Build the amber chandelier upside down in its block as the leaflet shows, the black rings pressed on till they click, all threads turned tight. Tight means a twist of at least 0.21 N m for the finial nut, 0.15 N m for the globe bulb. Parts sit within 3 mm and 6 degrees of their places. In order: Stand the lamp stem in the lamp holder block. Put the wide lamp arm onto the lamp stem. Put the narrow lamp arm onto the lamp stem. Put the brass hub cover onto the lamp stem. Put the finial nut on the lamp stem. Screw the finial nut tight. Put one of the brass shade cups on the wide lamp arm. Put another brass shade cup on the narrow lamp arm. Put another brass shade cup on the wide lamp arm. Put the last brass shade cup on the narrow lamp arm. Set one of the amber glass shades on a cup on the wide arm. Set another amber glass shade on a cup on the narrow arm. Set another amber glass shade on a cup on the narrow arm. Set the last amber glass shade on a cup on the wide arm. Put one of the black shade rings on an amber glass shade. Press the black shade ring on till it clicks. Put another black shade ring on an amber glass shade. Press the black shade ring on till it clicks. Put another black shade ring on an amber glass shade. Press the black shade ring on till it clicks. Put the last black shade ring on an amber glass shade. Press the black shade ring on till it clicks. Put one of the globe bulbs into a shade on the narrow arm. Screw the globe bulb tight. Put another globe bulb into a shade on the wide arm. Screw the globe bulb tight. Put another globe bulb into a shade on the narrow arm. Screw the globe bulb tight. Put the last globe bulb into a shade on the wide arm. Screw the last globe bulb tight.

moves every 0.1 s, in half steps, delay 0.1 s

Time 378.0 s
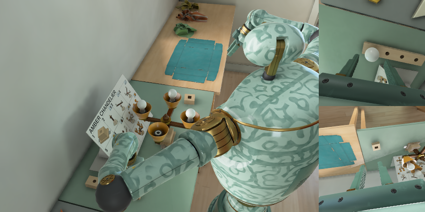C541 R586682559453588508486501401031e674646520 L465737407501600499404501528064e466652341

hold
L502526501
L502552501501502498500
L500558500
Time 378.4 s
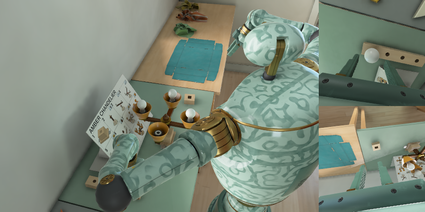C541 R586682559452588508486501401031e674646520 L465740407500600499404501528064e466653342

L500548500
L500530500
L500514500
hold
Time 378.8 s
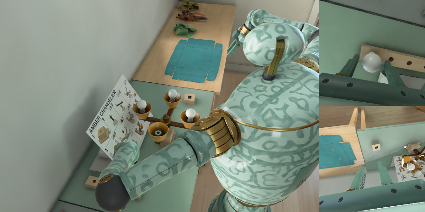C541 R586682559453588508486501401031e674646520 L465749407501600500404501529064e464657345

hold
L500498500500500500460
L500498500500500500460
L500498500500500500460
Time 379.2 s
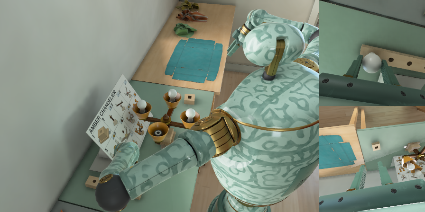C541 R586682559453588508486501401031e674646520 L465749407501600500404501529043e464658345

L501500498500500500490
L501500498500500500490
L500500500500500500490
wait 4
L502468501
L502438507500494500500
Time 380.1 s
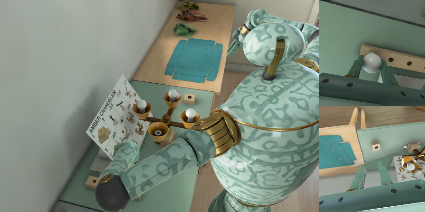C541 R586682559453588508486501401031e674646520 L465749407501600500404501529042e464658345

L507420529500476500500
L514416553500458500500
L524412571498442499500
L537408581498432499500
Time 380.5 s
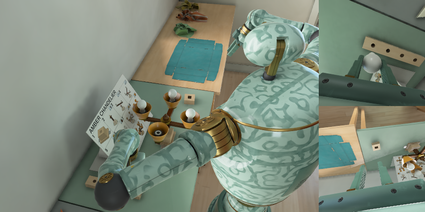C541 R586682559453588508486501401031e674646520 L466734413501600500401501513042e464655345

L548406583500428500500e468506580
L557406579500428500500e468492587
L562406573498428499500
L561410570498426499500
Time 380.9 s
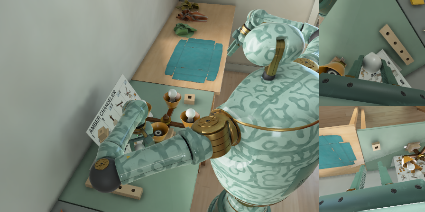C541 R586682559453588508486501401031e674646520 L476715430500600500407500463042e458656360

L559432574500426500500
L553456577501426498500
L548482575501430498500
L541502570501436498500
